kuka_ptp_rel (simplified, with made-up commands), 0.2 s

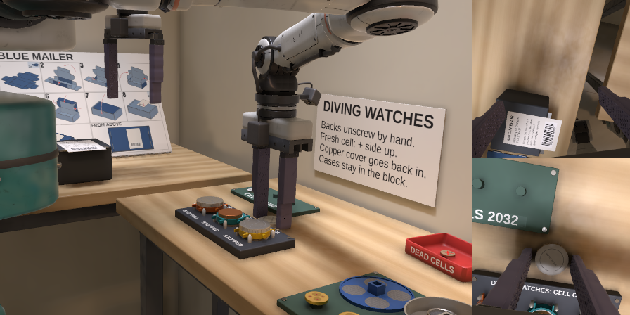R joints 90 36 -104 95 -91 75 -103, 480 -169 14, 0 0 -100, -31 -95 0, 53. L joints 101 40 -91 83 98 -97 43, 526 234 180, 0 0 -100, 0 -100 0, 128. Torso joints 347. Base. Camera -191 -619 277, 77 61 -20, 62 -78 3

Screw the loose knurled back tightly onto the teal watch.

R: PTP_REL {A1 -0.03, A2 -0.04, A3 0.01, A4 -0.05, A5 0.00, A6 -0.01, A7 -0.02}
R: GRIP(13.4)
